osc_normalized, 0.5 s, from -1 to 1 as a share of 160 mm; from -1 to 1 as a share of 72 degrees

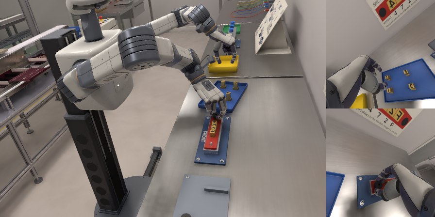R 523 -84 57, 3 -1 -100, 81 -59 2, 20, tips 15 28 124, 24 63 125, 7 64 125, -10 43 56, -22 42 51. L 541 178 161, 0 0 -100, -100 0 0, 22, tips 15 -21 124, 15 -73 125, 6 -43 74, -10 -40 66, -21 -39 60. Base. Camera 639 -942 612, -30 81 -51, 95 27 -14

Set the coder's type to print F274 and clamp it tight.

[-0.003, 0.002, 0.000, 0.005, -0.006, -0.215, 0.90, 0.000, 0.000, 0.000, 0.000, 0.000, 0.000, 0.000, 0.000, 0.000, 0.000, 0.000, 0.000, 0.000, 0.000, 0.000, 0.000, 0.000, 0.000, 0.000, 0.000, 0.000, 0.55, 0.000, 0.000, 0.000, 0.000, 0.000, 0.000, 0.000, 0.000, 0.000, 0.000, 0.000, 0.000, 0.000, 0.000, 0.000, 0.000, 0.000, 0.000]
